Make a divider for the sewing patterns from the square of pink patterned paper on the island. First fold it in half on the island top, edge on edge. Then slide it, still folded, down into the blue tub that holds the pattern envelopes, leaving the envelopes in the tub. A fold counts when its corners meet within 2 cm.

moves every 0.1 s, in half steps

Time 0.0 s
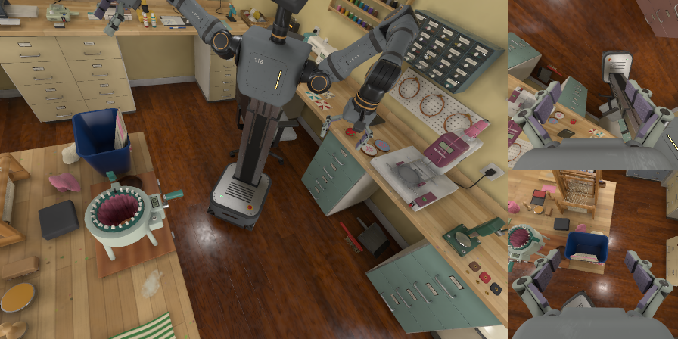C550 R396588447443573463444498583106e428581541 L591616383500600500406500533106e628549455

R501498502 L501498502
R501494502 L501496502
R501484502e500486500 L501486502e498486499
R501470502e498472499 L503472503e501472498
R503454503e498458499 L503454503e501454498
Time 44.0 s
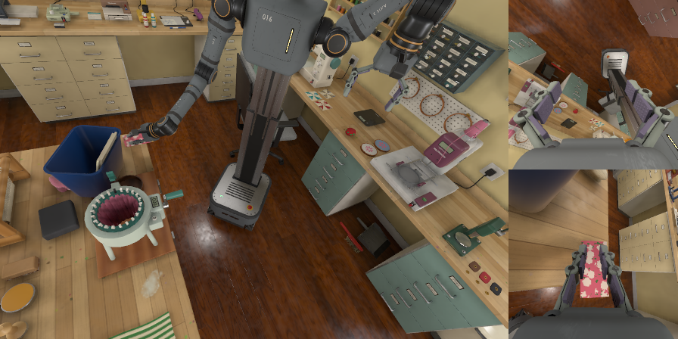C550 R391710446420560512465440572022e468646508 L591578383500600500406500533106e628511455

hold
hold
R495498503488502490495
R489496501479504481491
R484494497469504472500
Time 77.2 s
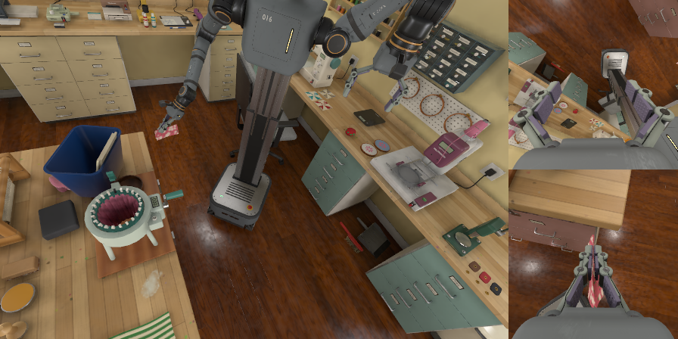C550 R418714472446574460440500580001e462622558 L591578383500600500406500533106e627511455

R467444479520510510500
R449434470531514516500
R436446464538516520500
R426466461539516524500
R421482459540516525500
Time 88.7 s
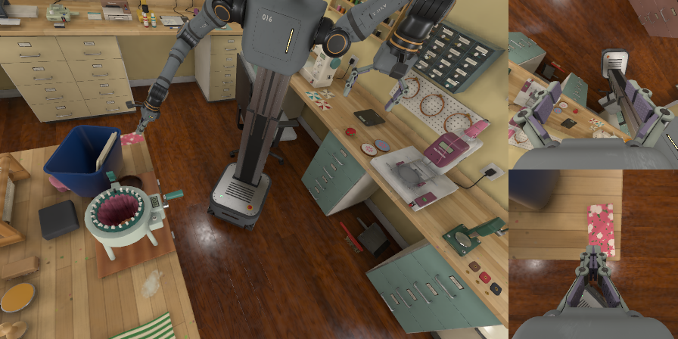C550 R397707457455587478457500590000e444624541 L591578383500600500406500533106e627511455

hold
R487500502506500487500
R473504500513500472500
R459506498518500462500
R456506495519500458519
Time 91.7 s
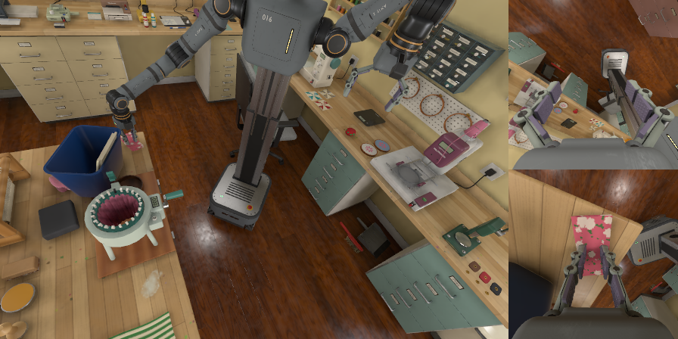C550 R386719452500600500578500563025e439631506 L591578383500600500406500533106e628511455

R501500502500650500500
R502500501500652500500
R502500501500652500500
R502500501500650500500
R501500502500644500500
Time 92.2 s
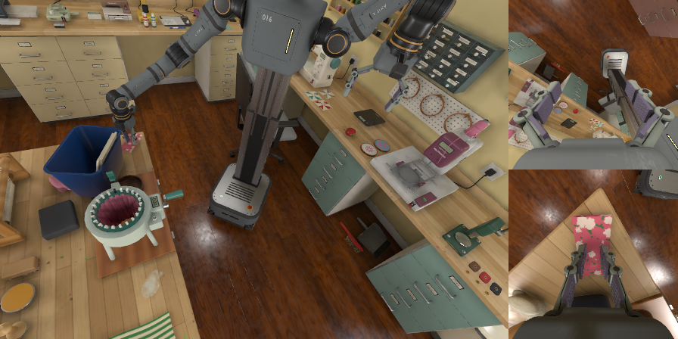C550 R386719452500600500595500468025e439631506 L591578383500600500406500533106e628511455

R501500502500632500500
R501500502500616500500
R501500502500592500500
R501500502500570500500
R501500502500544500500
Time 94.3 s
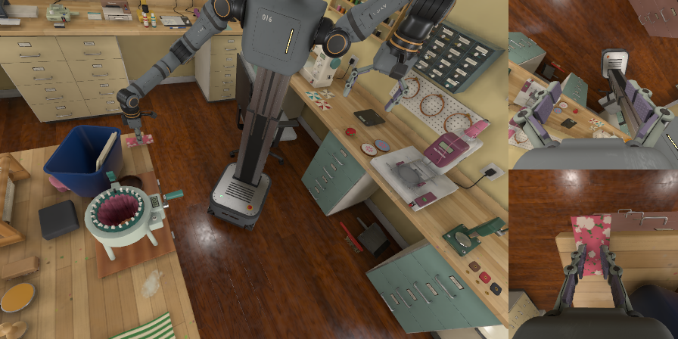C550 R395718456500600500540500408025e441631517 L591578383500600500406500533106e627511455

R501422502502498501500
R509430511505488510500
R520454517510478522503
R530482524512470529500
R532494525514466536504
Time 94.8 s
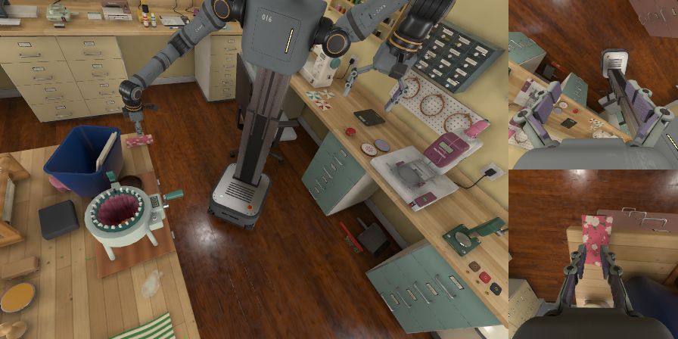C550 R396708458491600504547508412026e438627525 L591578383500600500406500533106e628511455

R534500525514466536500
R532500525514466538500
R532502525512464537500
R530502526512464537504
R528504525512464537500
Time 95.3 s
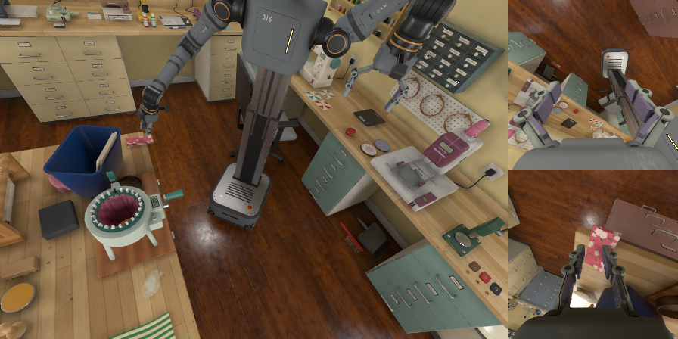C550 R402708463465594507562528427033e447631533 L591578383500600500406500533106e627511455

R528506525512464537500
R526508523514464538500
R525510522514464538505
R523510522514466538500
R521512519514466538500
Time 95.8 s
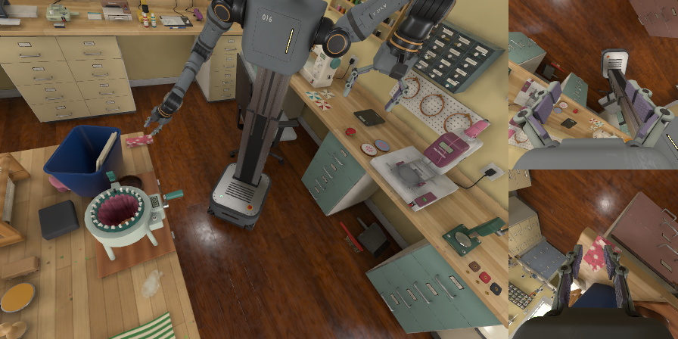C550 R407710467442582504568550446038e462636539 L591578383500600500406500533106e627511455

R520510517514466538500
R518510516514464538504
R517508514513464540500
R515508513511464539500
R515506511511464539500
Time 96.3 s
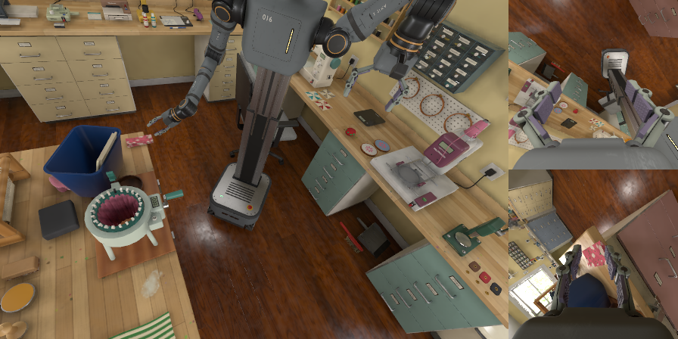C550 R410712470424564495562571467042e477639542 L591578383500600500406500533106e627511455

R515504511512464537503
R515506511514464538500
R515506511514464538500
R515506511514464538500
R515506511514464538504
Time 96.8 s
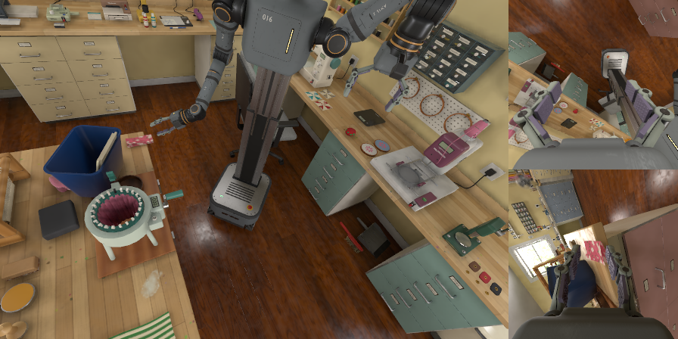C550 R413713471413545480547587488045e485639544 L591578383500600500406500533106e627511455

R514506510514464538500
R514506510514464538500
R514506509514464536500
R514504509512466535500
R511502505509474526500
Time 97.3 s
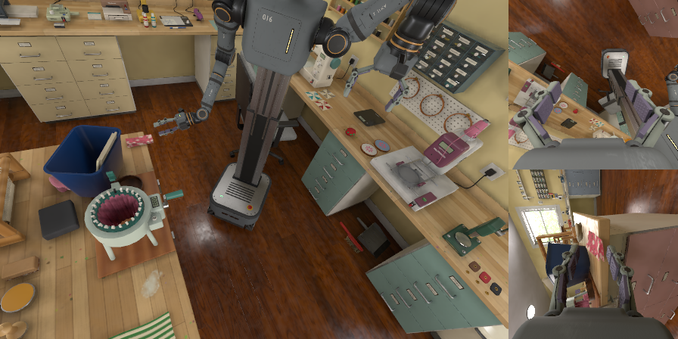C550 R416714473411525462525597506049e488639544 L591578383500600500406500533106e627511455

hold
hold
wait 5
R499500502
hold
hold
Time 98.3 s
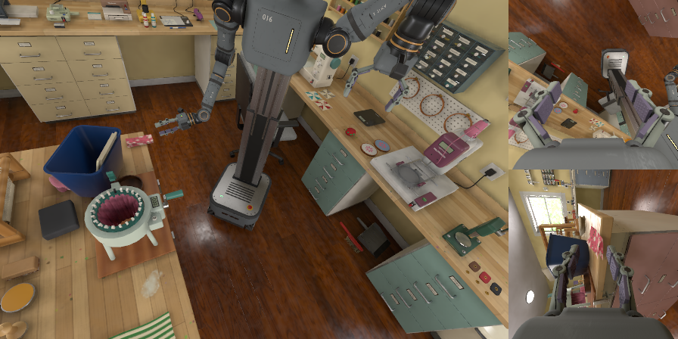C550 R417715473412520457518598509049e487639543 L591578383500600500406500533106e627511455

hold
R483518495494500513500
R468536488488500526497
R456544480485500529500
R452536473487500523500
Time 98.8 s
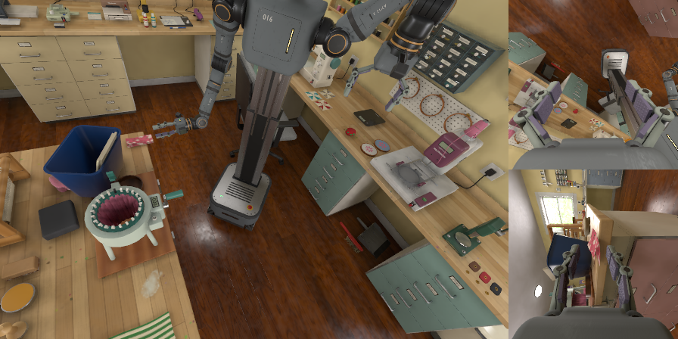C550 R412720471411507456506600503046e484644533 L591578383500600500406500533106e627511455

R450524472492500512492
R449514474
R463508484500502500500
hold
R492502500
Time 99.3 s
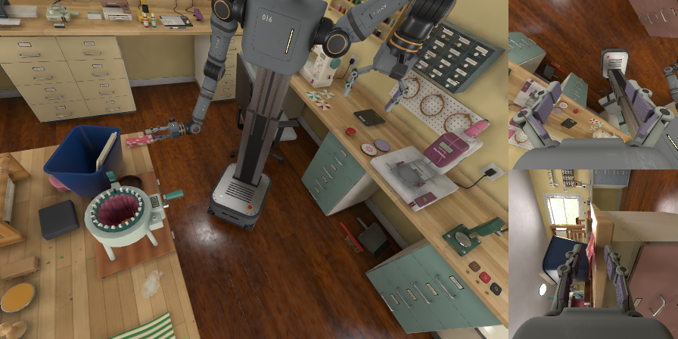C550 R404722467410503456503600501040e477647519 L591578383500600500406500533106e627511455

R498498501501500498460
R500498500500500500500
R499498502
hold
hold
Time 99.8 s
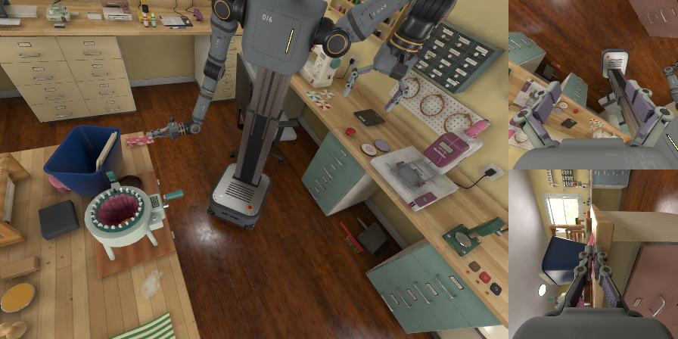C550 R404722467410503456503600501001e477647519 L591578383500600500406500533106e627511455

hold
hold
hold
hold
hold
R505476497502500501500
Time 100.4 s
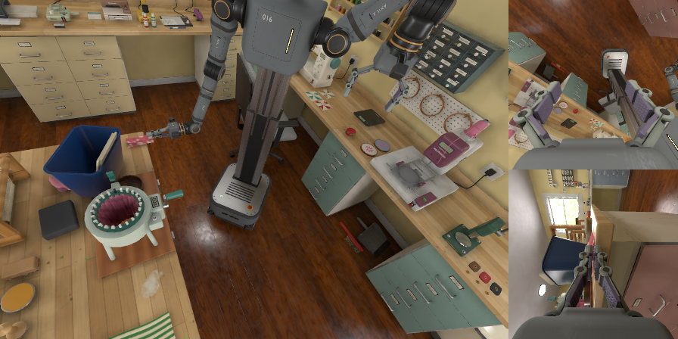C550 R404722467410503456503600501001e477647519 L591578383500600500406500533106e627511455

R512452495506500502500
R519432493515500507500
R523424492524498511500
R524422489532498518500
R523424486543496524500
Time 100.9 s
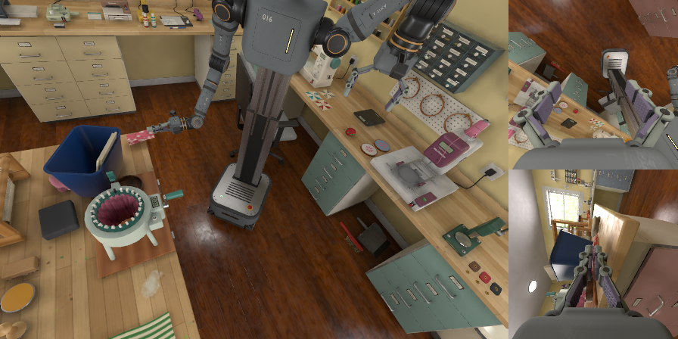C550 R407710465410504456497599514001e482644533 L591578383500600500406500533106e627511455

R516444488565496535500
R510466495590494547500
R502486499612494557500
R501496502625494563500
R499498502630494567500
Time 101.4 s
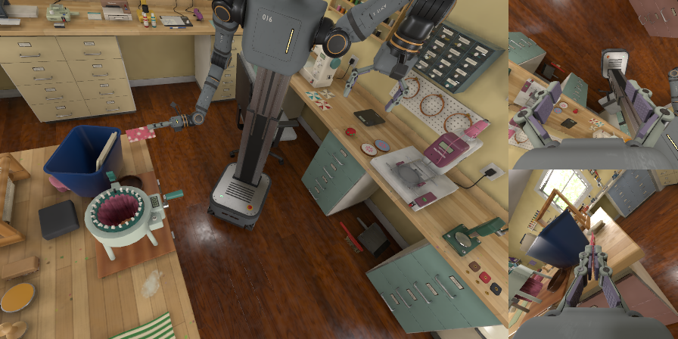C550 R409704464410504456469565570001e483642538 L591578383500600500406500533106e627511455

R501498502632494568500
R499498502632494568500
R499498502633494566500
R499498502634494566500
R499498502634494566500
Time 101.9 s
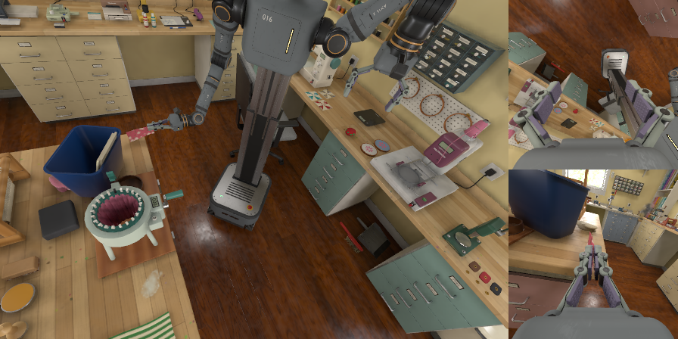C550 R409704464410504456457471585001e483642538 L591578383500600500406500533106e627511455

R501500502634494566500
R501500502633494566500
R501500502623494563500
R500502500611494555500
R500524492587496544500
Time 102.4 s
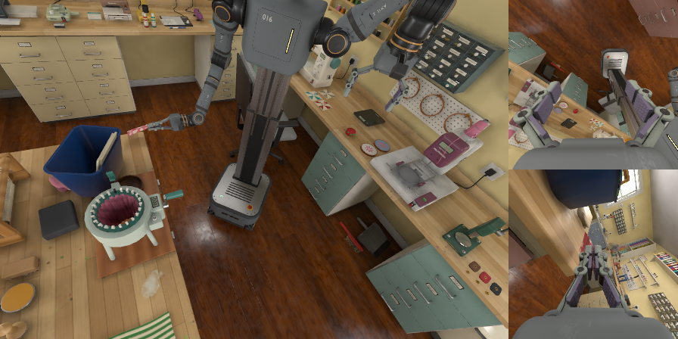C550 R409705464410504456482406529001e483642538 L591578383500600500406500533106e627511455

R500548481563498532500
R499566475545500522500
R499572475533500516500
R500562479524500510500
R500552487515500507500
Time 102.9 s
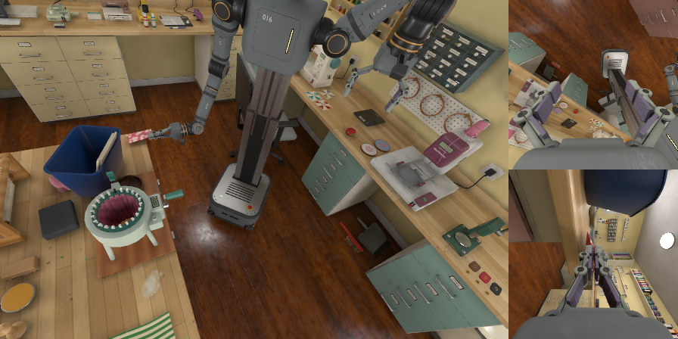C550 R409717459410503457496400501001e482646524 L591578382500600500406500533106e627511455

R500542494
R499536498
R498524499
hold
R500504500
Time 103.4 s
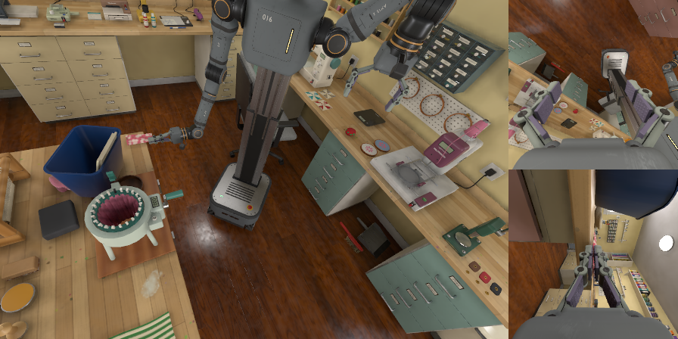C550 R408722458410503457497400499001e480648514 L591578383500600500406500533106e627511455

R502502501501500498500
R501500502
hold
hold
R499498502500500500540
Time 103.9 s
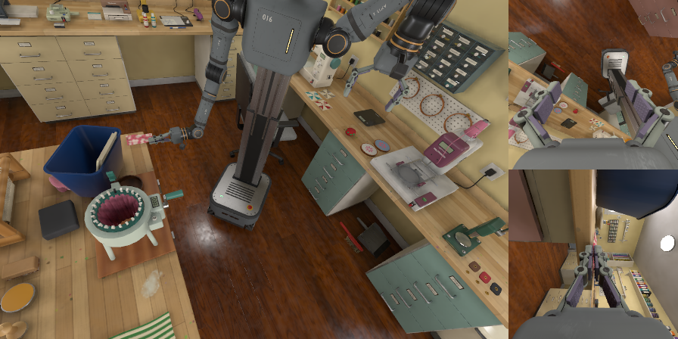C550 R409722458410504457496400499001e480648514 L591578383500600500406500533106e627511455

R499498502500500500540
R500498500500500500540
R499498502500500500540
R499498502500500500537
hold
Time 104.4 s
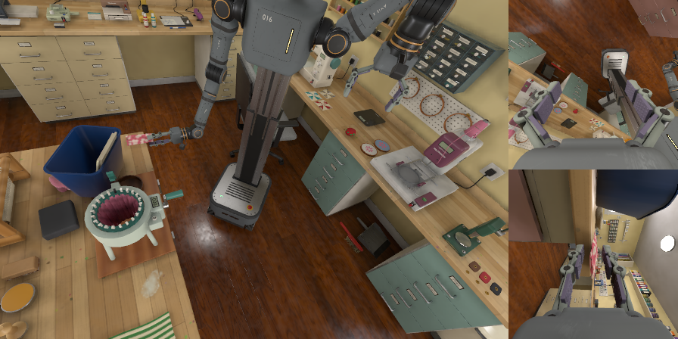C550 R409722458410504457496400498040e480648514 L591578383500600500406500533106e627511455

hold
hold
R503500503
R522496511
R542490521501500498500
R554482527504500493500
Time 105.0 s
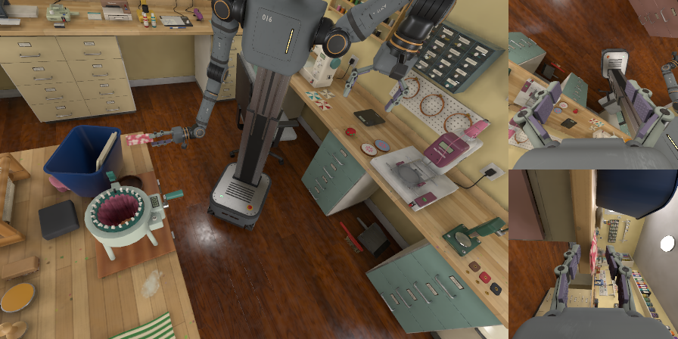C550 R412722460410505457496400498045e482648517 L591578383500600500406500533106e627511455

R556474530506500487500
R550462528510500480500
R543456524512500474500
R531464516509500478500
R517476507
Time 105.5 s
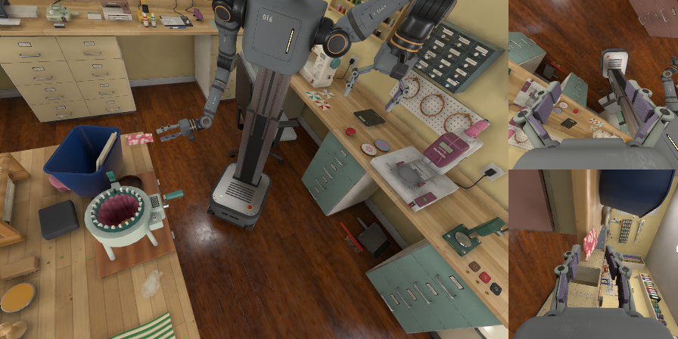C550 R421716464411520458482402491045e491643536 L591578383500600500406500533106e627511455

hold
R500496500500498500500
hold
hold
R486480498492510491500
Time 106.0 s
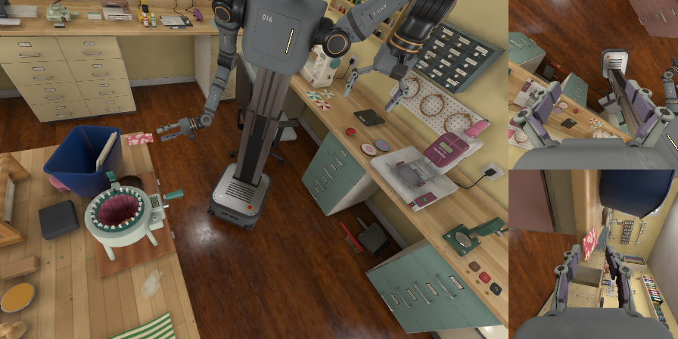C550 R421715464412521458481402491045e491642538 L591578383500600500406500533106e627511455

R471462491484520483500
R460446486479528475500
R457442483476530470500
R457440483474532469500
R457440485474532469500
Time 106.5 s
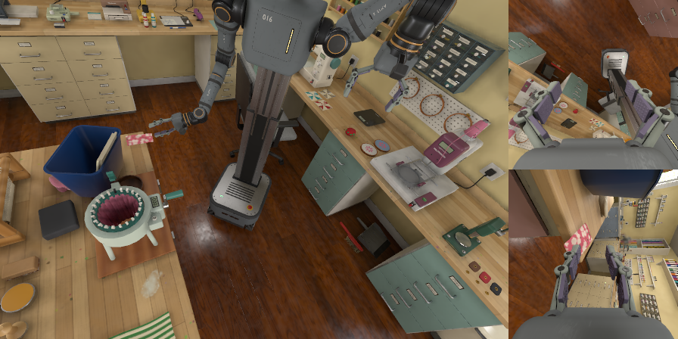C550 R413705461410531470464407510045e488640541 L591578383500600500406500533106e627511455

R457440485474532469500
R452438485474532469500
R449436482474532469500
R443432480474532469503
R438426477476534468500
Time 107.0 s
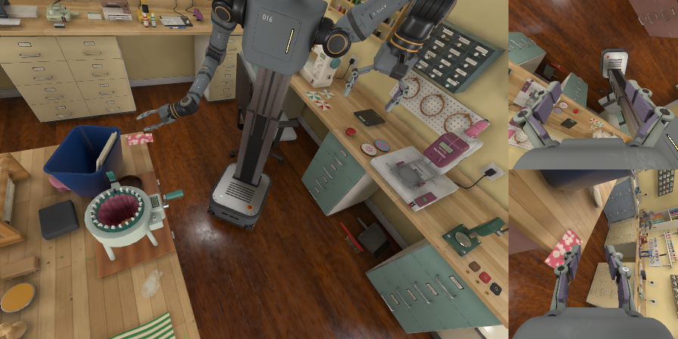C550 R403693458413546483451420535045e476639542 L591578383500600500406500533106e627511455

R434420471476534468500
R433412465476532468500
R434410463476532470500
R436410462476532470500
R440416463474534469500
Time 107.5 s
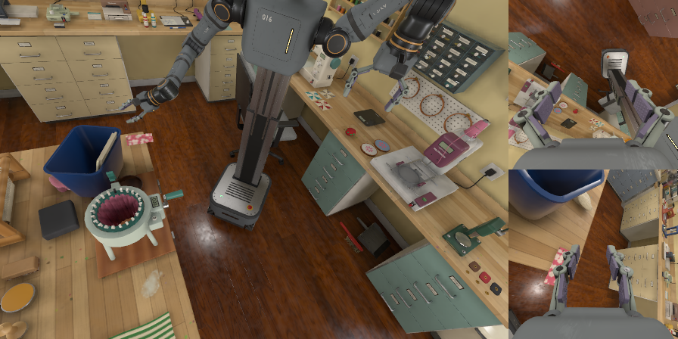C550 R390677451422561492446439558048e450631537 L591578383500600500406500533106e628511455

R446426465474534469500
R452436466474534469500
R459448471474532469500
R464458474473532471500
R472468477473532471500
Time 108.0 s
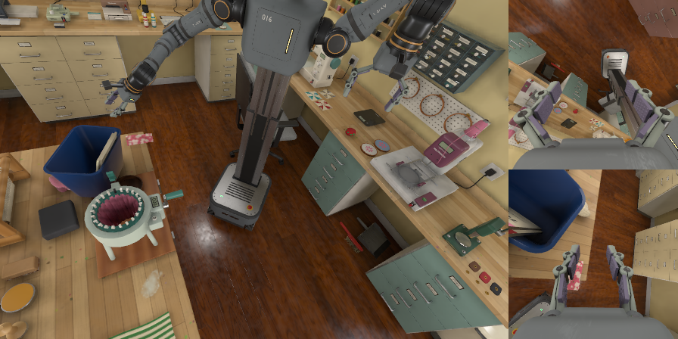C550 R381666445434575495451462579048e432619529 L591578383500600500406500533106e628511455

R475476478473532471500
R480486475474532469500
R482492476472530468500
R487498475472530468500
R489500476472530468500
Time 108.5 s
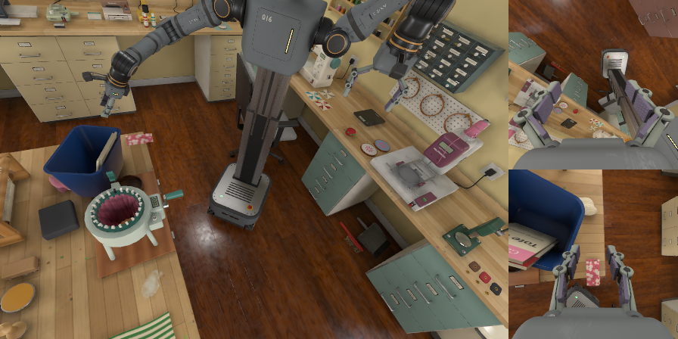C550 R377664440450586493464487592048e427615523 L591578383500600500406500533106e628511455

R492504472472530468500
R494508471472530468500
R499512468472530468500
R501514469472530468500
R502516467472530468500
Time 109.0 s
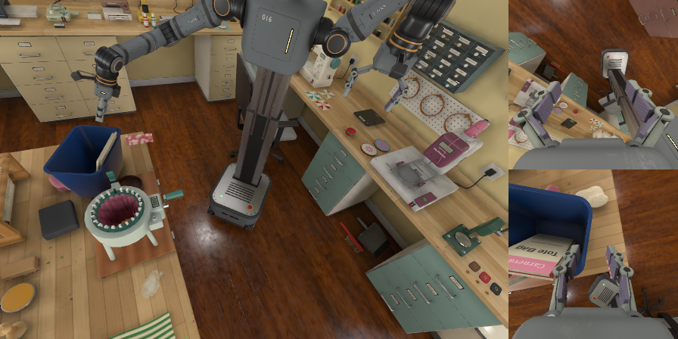C550 R376667434467593485484510598048e426615518 L591578383500600500406500533106e628511455

R503514470473528471500
R503510478481520480500
R504504489489512488500
hold
R502498501
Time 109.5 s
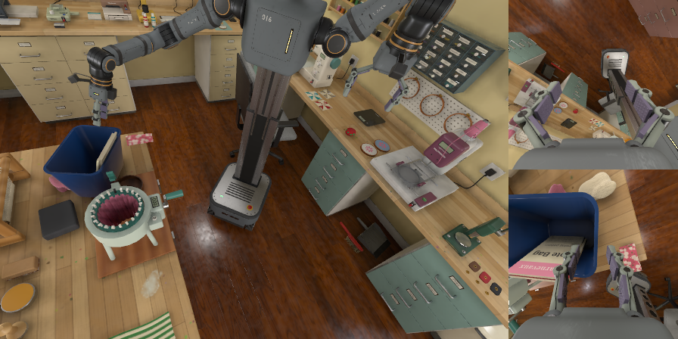C550 R376669430476595478496521598048e427616515 L591578383500600500406500533106e628511455

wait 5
R503498503
hold
hold
hold
R493524496
R482552490500500500497
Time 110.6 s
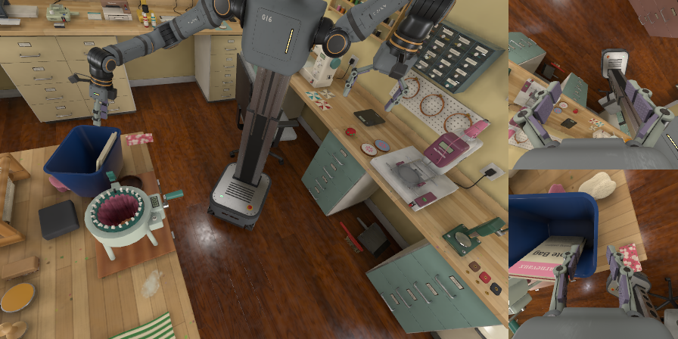C550 R376669430476595478496522598048e427617515 L591578383500600500406500533106e628511455

R479576485
R484582485
R491580487499500502495
R499572491
R503550497
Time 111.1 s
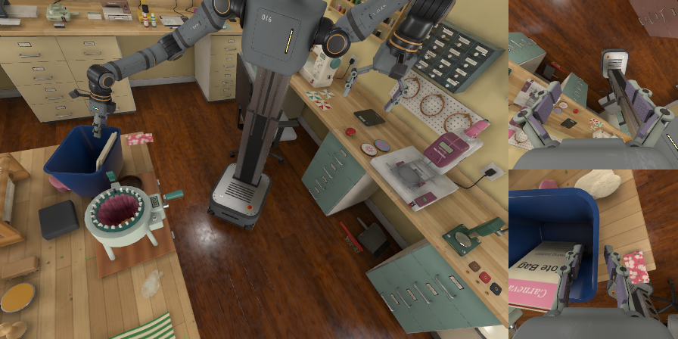C550 R372684427477595478497521598040e432624506 L591578383500600500406500533106e628511455

R504528499
hold
R501502502499500502460
hold
R501498502
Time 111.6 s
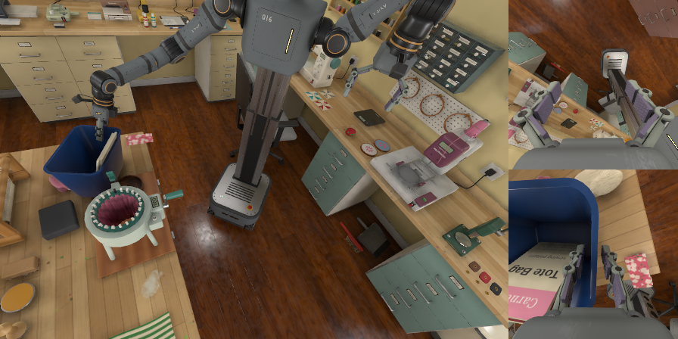C550 R372688427476595478496522598023e434626505 L591578383500600500406500533106e628511455

hold
hold
hold
hold
hold
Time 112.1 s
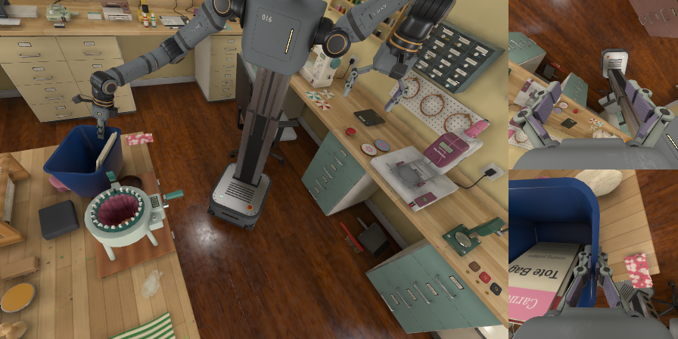C550 R372688427476595479496521598002e434626505 L591578383500600500406500533106e628511455

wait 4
R502494501
hold
hold
R502488501
R502480501
R502468501
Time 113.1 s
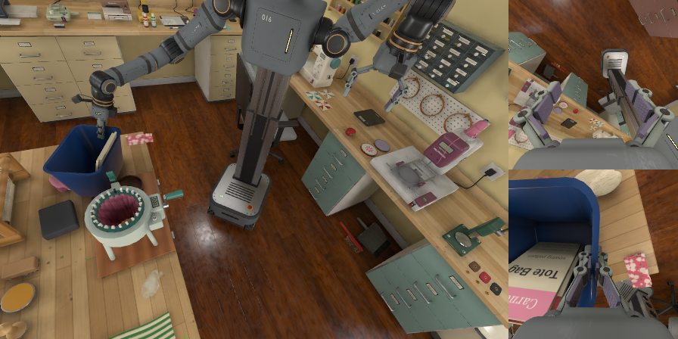C550 R372688427476595480496520598002e434626505 L591578383500600500406500533106e628511455

R501460502
R501454504496498499500
R499454510
R489462522498492499500
R481472536501488502500
